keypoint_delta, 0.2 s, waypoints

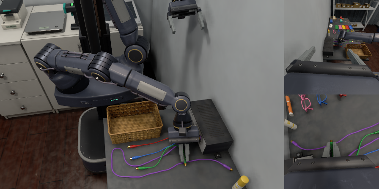R 164 765 375, 10 82 -57, -99 13 1, 8. L 188 448 788, 18 43 -88, -98 7 -16, 110. Camera 1571, 0 73 68, 100 0 0

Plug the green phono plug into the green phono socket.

R497473501497499499514497498 L500500500500500500500500500
